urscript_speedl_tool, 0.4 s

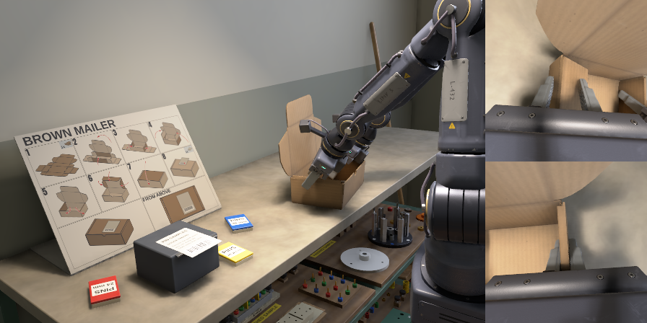R 250 425 1273, -49 83 27, 48 0 88, 9. L 154 376 1095, -37 76 53, 43 -36 83, 39. Base. Camera 1297, -1 28 96, 100 5 0

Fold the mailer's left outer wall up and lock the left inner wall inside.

speedl(in_tool([0.000, 0.001, 0.000, 0.00, 0.00, 0.00]), a=5) # right
rq_move(237) # right
speedl(in_tool([-0.040, -0.024, 0.060, 0.55, 0.00, 0.38]), a=5) # left
rq_move(168) # left
set_base([0.000, 0.000, 0.000])
